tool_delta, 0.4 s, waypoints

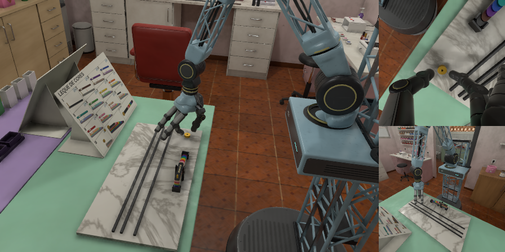R 29 723 1051, -1 100 0, -88 -1 -48, 33, tips 0 -30 176, 30 124 157, 0 27 178, -30 124 157. Camera 778, 3 56 83, 100 -5 0

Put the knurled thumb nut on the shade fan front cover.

R501501514500500511499t500500500i500500500m500499500r500500500
